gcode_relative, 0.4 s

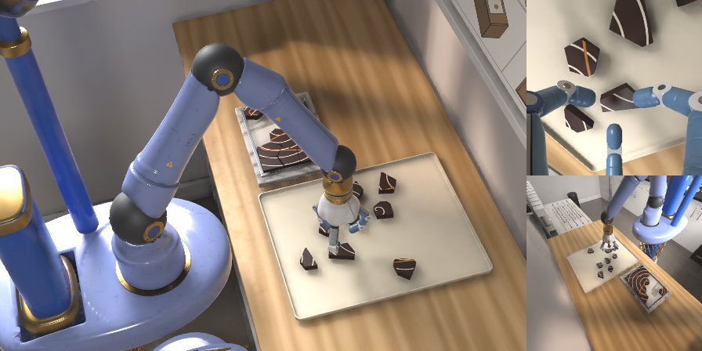R 472 -9 893, 1 1 -100, 47 -88 -1, 44, tips 0 -30 133, 26 15 132, -26 15 133. Base. Camera 118 -1040 2428, 12 63 -77, 96 -28 -8

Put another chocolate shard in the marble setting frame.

G91 G1 X1.8 Y-16.6 Z-3.6 A0.1 B0.1 C-2.9 S44.2
